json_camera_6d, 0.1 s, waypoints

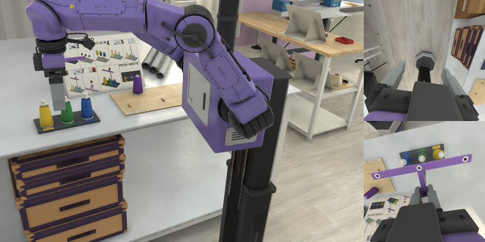R -527 -282 1543, -4 88 48, -88 20 -44, 19. L -314 -62 931, -4 88 48, -31 -46 83, 94. Base. Camera 1689, 4 -88 -48
{"right": {"position": [-0.527, -0.282, 1.543], "rotation": [0.478, 0.435, -0.763, -0.878, 0.199, -0.436], "gripper": 0.019}, "left": {"position": [-0.314, -0.062, 0.931], "rotation": [-0.951, 0.114, -0.289, -0.308, -0.464, 0.831], "gripper": 0.094}, "base": [0.000, 0.000, 0.000]}

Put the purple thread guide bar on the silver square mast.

{"right": {"position": [-0.527, -0.282, 1.543], "rotation": [0.477, 0.434, -0.764, -0.878, 0.200, -0.435], "gripper": 0.000}, "left": {"position": [-0.314, -0.061, 0.931], "rotation": [-0.951, 0.115, -0.289, -0.308, -0.464, 0.830], "gripper": 0.094}, "base": [0.000, 0.000, 0.000]}
